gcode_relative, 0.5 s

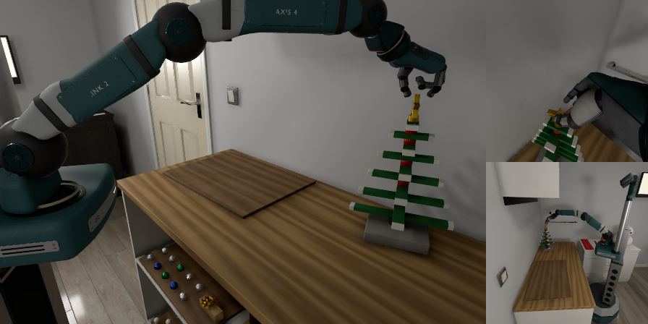R 873 66 1207, 34 46 -82, 82 -57 2, 18, tips 15 24 125, 15 70 125, 7 43 74. Base. Camera 373 -594 1322, 12 93 -35, 99 -14 -4

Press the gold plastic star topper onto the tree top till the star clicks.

G91 G1 X-90.0 Y-10.9 Z13.9 A-0.2 B0.0 C-0.8 S18.2
